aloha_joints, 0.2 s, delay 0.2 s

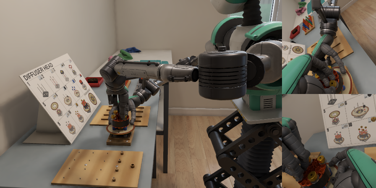R joints 54 34 -70 102 24 -27 102, 526 91 878, 2 86 -51, 100 -2 2, 47, tips 17 4 124, 15 89 126, 6 44 74, -10 40 66, -21 39 59. L joints 102 53 -100 94 121 -59 -53, 507 138 931, 0 1 -100, -9 100 1, 7, tips 13 -36 124, 24 -60 125, 6 -55 124, -10 -43 56, -22 -42 51. Torso joints 233. Base. Camera 375 927 1296, 8 -94 -34, -100 -8 -2
[1.789, 0.917, -1.743, 1.646, 2.116, -1.027, -0.931, 0.07, 0.013, -0.036, 0.124, 0.024, -0.060, 0.125, 0.006, -0.055, 0.124, -0.010, -0.043, 0.056, -0.022, -0.042, 0.051, 0.938, 0.591, -1.223, 1.785, 0.426, -0.476, 1.783, 0.49, 0.017, 0.004, 0.124, 0.015, 0.089, 0.126, 0.006, 0.044, 0.074, -0.010, 0.040, 0.066, -0.021, 0.039, 0.059, 0.233, 0.000, 0.000, 0.000]

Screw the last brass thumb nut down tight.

[1.705, 0.565, -1.648, 1.175, 2.216, -1.680, -1.841, 0.00, 0.014, -0.046, 0.121, 0.022, -0.052, 0.123, 0.006, -0.053, 0.123, -0.010, -0.043, 0.056, -0.022, -0.042, 0.051, 0.937, 0.588, -1.230, 1.776, 0.430, -0.475, 1.780, 0.48, 0.015, 0.005, 0.124, 0.014, 0.088, 0.125, 0.006, 0.044, 0.074, -0.010, 0.040, 0.066, -0.021, 0.039, 0.059, 0.234, 0.000, 0.000, 0.000]
